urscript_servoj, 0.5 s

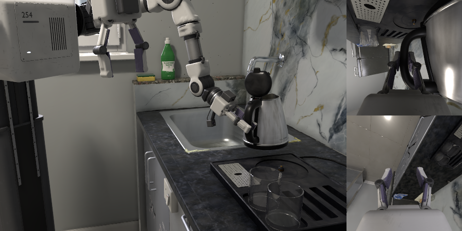R joints 137 1 76 -1 -54 19, 668 -257 390, 11 0 -99, 33 94 3, 61. L joints 106 6 92 -21 47 0, 738 250 153, 85 -19 -49, 24 97 6, 20. Torso joints 790. Camera 1056 -725 470, -50 82 -27, 85 52 -1
servoj([2.3898, 0.0181, 1.3273, -0.0180, -0.9487, 0.3315]) # right
rq_move(93) # right
servoj([1.8547, 0.1056, 1.5995, -0.3598, 0.8193, 0.0012]) # left
rq_move(203) # left
set_torso([0.790])

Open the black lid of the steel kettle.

servoj([2.3904, 0.0189, 1.3290, -0.0190, -0.9477, 0.3316]) # right
servoj([1.7199, 0.1453, 1.4916, -0.1724, 0.8407, -0.0747]) # left
rq_move(255) # left
